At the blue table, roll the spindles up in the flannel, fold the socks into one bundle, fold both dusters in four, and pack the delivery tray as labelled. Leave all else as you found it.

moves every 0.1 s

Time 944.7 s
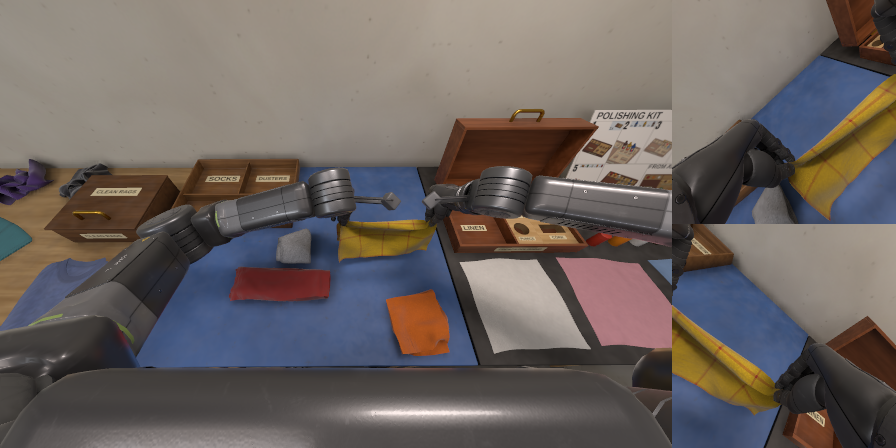C555 R561618335501600497490504599000t513536626i519551626m503552627r488547622l472549609e628550271 L505618335500600497490497401000t516461625i523448626m504451625r487453622l472451609e425591303 E500554

R500499500497505500500 L497499500497494501500
R501499500497507500500 L497499499497493501500
R501499500497507500500 L497499499497493500500
R501499499497507500500 L497499500497493500500
R501499499497506500500 L497499500497494500500
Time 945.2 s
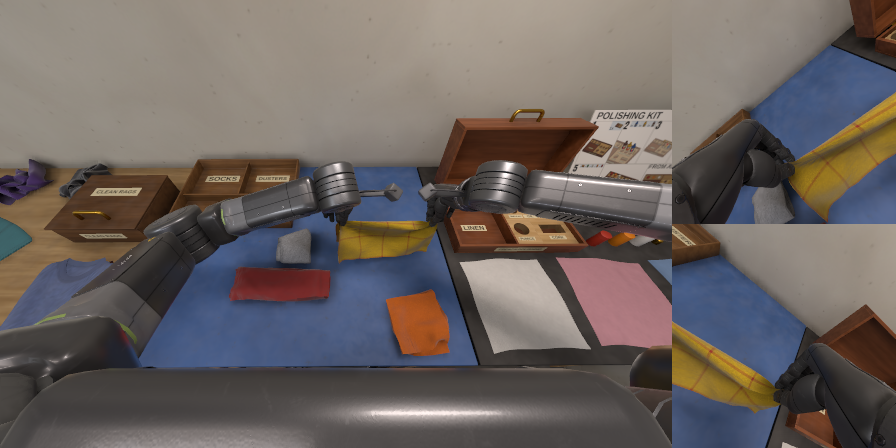C555 R562618335500600491501509600000t513536626i519551626m503552627r488547622l472549609e627549274 L504618335500600491502491400000t516461625i523448626m504451625r487453622l472451609e428591304 E500554

R500499499498504500500 L498499499498496500500
L498499499
R500498499
hold
hold
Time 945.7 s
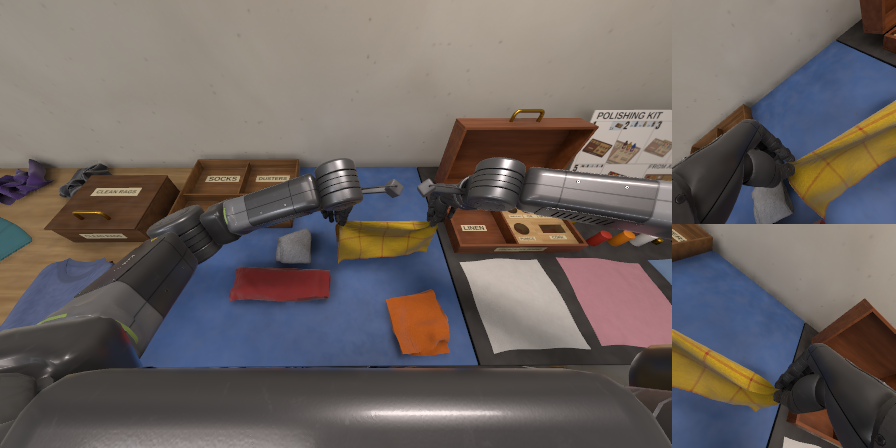C555 R562618335499599489505511599000t513536626i519551626m503552627r488547622l472549609e627549274 L503618335501599489505489401000t516461625i523448626m504451625r487453622l472451609e429591304 E500554

hold
hold
hold
hold
R499499499
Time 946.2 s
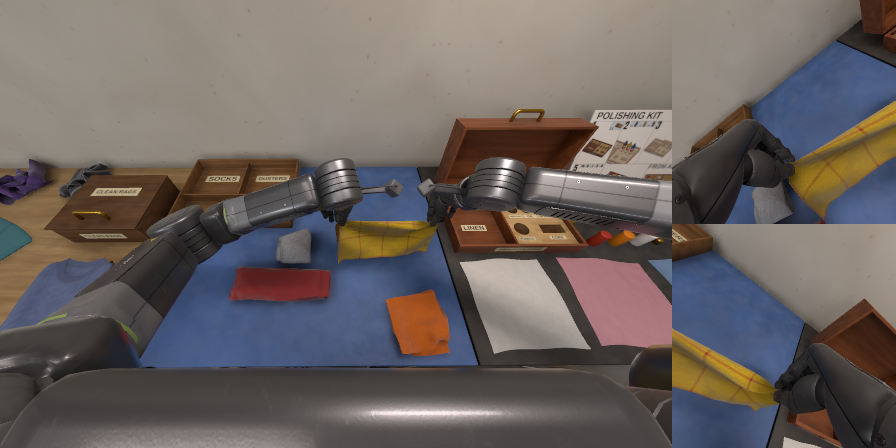C555 R562618335499599489505511599000t513536626i519551626m503552627r488547622l472549609e627549274 L503618335501599489505489401000t516461625i523448626m504451625r487453622l472451609e429591304 E500554

hold
hold
hold
hold
hold
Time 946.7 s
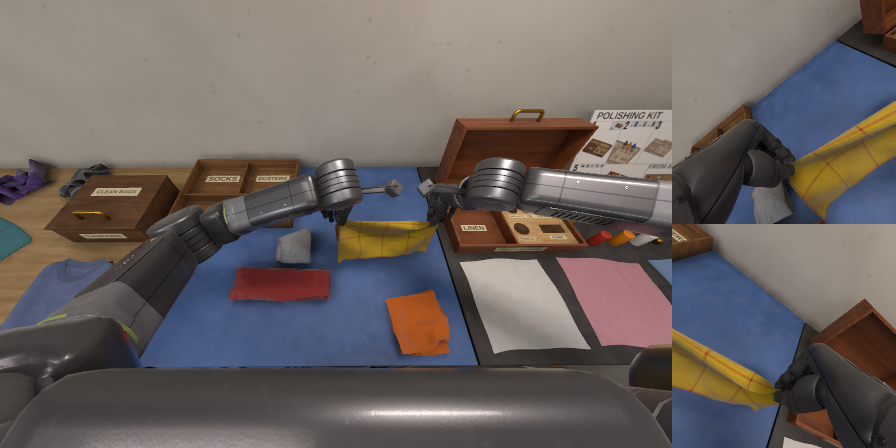C555 R562618335499599489505511599000t513536626i519551626m503552627r488547622l472549609e627549274 L503618335501599489505489401000t516461625i523448626m504451625r487453622l472451609e429591304 E500554

hold
hold
hold
hold
hold
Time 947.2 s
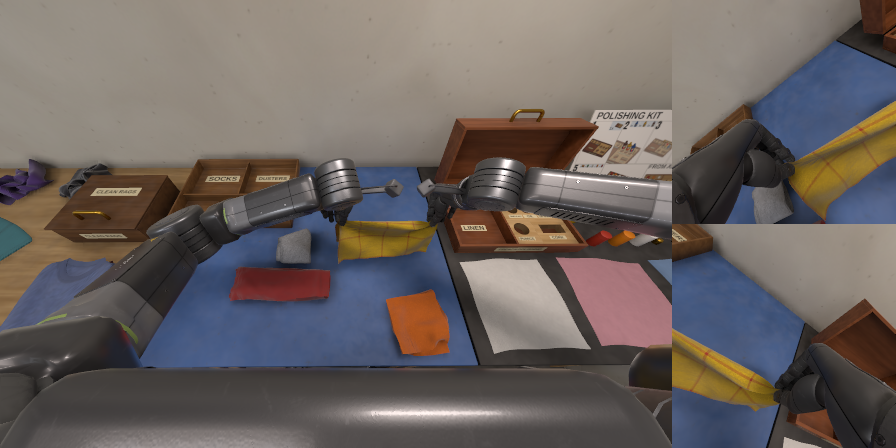C555 R562618335499599489505511599000t513536626i519551626m503552627r488547622l472549609e627549274 L503618335501599489505489401000t516461625i523448626m504451625r487453622l472451609e429591304 E500554

hold
hold
hold
hold
hold
R499504499500499500500 L499504499
